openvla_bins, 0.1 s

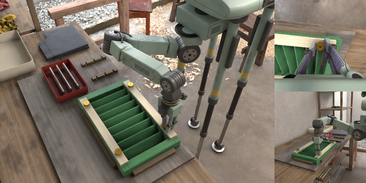R 126 139 1109, 0 71 71, 61 56 -56, 25. Base. Camera 981, 0 -71 -71

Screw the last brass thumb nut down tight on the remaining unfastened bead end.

128 128 128 128 161 161 1 128 128 128
